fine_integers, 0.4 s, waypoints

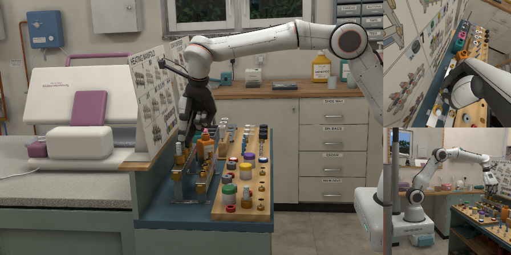R 733 -25 1039, 25 32 -91, -5 -94 -34, 9, tips 20 52 176, 33 80 176, 9 86 178, -14 59 81, -31 59 73. Base. Camera 450 1349 1435, 17 -95 -25, -98 -17 -5
73253,-2523,103880,-27779,1364,-3460,923,2011,5217,17593,3289,7975,17614,870,8564,17825,-1398,5947,8089,-3072,5859,7329,0,0,0

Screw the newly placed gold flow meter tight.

73328,-2432,103754,-25930,12438,-5012,0,2418,7357,16795,3223,7519,17421,806,7170,17209,-1455,6059,7960,-3041,5908,7223,-6,-5,-3
